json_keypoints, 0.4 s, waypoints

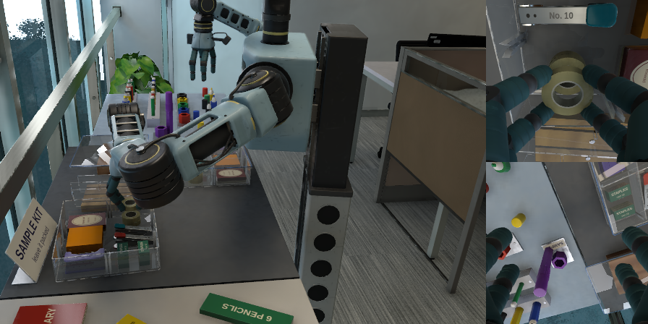R 271 -389 1061, 0 0 -100, 17 98 0, 90, tips 19 -53 131, 19 53 131, -19 53 131, -19 -53 131. L 386 139 864, 0 0 -100, 96 28 0, 23, tips 19 20 131, 19 -20 131, -19 -19 130, -19 20 130. Base. Camera 84 1127 1451, 3 -91 -42, -100 -5 4
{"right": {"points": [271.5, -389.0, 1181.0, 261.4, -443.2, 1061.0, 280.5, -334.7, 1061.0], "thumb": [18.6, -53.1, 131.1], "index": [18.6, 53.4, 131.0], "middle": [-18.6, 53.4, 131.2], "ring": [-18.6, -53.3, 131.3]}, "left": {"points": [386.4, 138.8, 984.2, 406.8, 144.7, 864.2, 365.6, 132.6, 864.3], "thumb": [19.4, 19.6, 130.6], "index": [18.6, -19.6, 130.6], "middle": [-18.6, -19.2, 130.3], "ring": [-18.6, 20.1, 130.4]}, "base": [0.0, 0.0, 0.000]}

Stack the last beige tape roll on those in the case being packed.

{"right": {"points": [271.5, -389.0, 1181.0, 261.4, -443.2, 1061.0, 280.6, -334.6, 1061.0], "thumb": [18.6, -53.3, 131.0], "middle": [-18.6, 53.3, 131.2], "ring": [-18.6, -54.0, 131.2]}, "left": {"points": [386.6, 138.3, 963.2, 399.7, 142.0, 843.1, 372.6, 134.1, 843.2], "thumb": [18.9, 11.7, 128.2], "index": [20.6, -6.7, 126.6], "middle": [-16.6, -7.2, 126.3], "ring": [-16.6, 7.0, 126.4]}, "base": [0.2, 0.1, 0.000]}
